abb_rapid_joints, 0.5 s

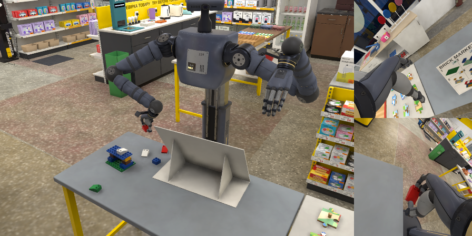R joints 59 43 -117 121 60 -102 -152, 237 -272 51, -2 -6 -100, -42 -91 6, 27, tips 17 19 108, 16 76 107, 6 45 63, -11 42 56, -22 41 51. L joints -3 67 48 119 78 -103 12, 381 477 443, 0 0 -100, -100 0 0, 96, tips 15 12 123, 21 -106 124, 4 -106 125, -13 -107 122, -28 -104 102. Torso joints 777. Base. Camera 1394 767 907, -73 -51 -45, -57 82 -2
T_ROB_R: MoveAbsJ [58.7,43.2,-116.8,121.4,59.9,-102.2,-152.2], vmax, fine, tool0;
T_ROB_R: g_MoveTo 26.7;
T_ROB_R: Set_thumb [17.1,18.7,107.6];
T_ROB_R: Set_index [16.2,75.7,107.4];
T_ROB_R: Set_middle [6.2,45.1,62.8];
T_ROB_R: Set_ring [-10.6,42.5,56.2];
T_ROB_R: Set_little [-21.9,41.3,51.2];
T_ROB_L: MoveAbsJ [-2.8,67.4,48.1,119.3,77.7,-103.4,12.1], vmax, fine, tool0;
T_ROB_L: g_MoveTo 96.0;
T_ROB_L: Set_thumb [15.0,12.0,123.1];
T_ROB_L: Set_index [21.1,-105.7,124.2];
T_ROB_L: Set_middle [4.0,-106.2,125.3];
T_ROB_L: Set_ring [-12.6,-106.9,121.5];
T_ROB_L: Set_little [-28.2,-104.4,102.2];
Set_torso [776.7];
Set_base [0.0,0.0,0.0];

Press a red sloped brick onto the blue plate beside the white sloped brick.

T_ROB_R: MoveAbsJ [58.7,46.3,-108.2,116.7,71.5,-99.4,-143.5], vmax, fine, tool0;
T_ROB_R: g_MoveTo 11.8;
T_ROB_R: Set_thumb [16.1,31.7,101.6];
T_ROB_R: Set_index [17.9,63.6,104.2];
T_ROB_R: Set_middle [6.2,45.0,62.6];
T_ROB_R: Set_ring [-10.8,42.8,55.8];
T_ROB_R: Set_little [-21.1,40.4,51.8];
Set_base [0.2,0.0,0.0];
